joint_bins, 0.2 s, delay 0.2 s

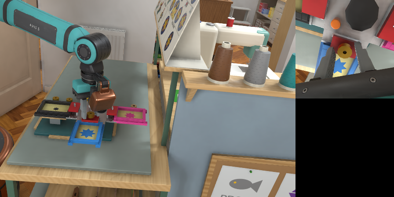R joints 38 18 80 0 82 31, 676 -477 109, -1 0 -100, 93 36 -1, 37. Camera 641 -1324 620, 22 86 -46, 97 -19 11

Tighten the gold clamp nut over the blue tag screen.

128 128 128 127 128 46 86
